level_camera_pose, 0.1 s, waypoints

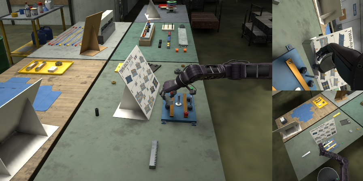R 148 624 1116, -5 89 45, -100 -3 -4, 17, tips 10 26 104, 20 55 105, 4 56 106, -9 36 47, -18 35 43. Base. Camera 739, -1 46 89, 100 2 0
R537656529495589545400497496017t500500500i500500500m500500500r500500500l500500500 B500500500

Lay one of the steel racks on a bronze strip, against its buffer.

R538655528494589545400496495002t502528487i498484494m500484493r501499501l501499501 B487512450
